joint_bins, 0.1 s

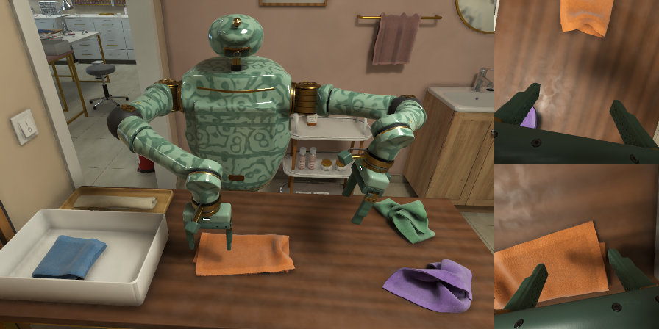R joints 106 10 -107 73 130 -92 88, 547 -33 79, -1 0 -100, 1 -100 0, 86. L joints 107 64 -88 97 142 -110 -20, 492 326 180, 0 -26 -97, -100 -1 0, 100. Torso joints 296. Base. Camera 1153 99 686, -86 -5 -51, -6 100 0

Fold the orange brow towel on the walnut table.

123 127 128 119 125 129 121 183 128 128 128 128 128 128 128 231 128 128 128 128
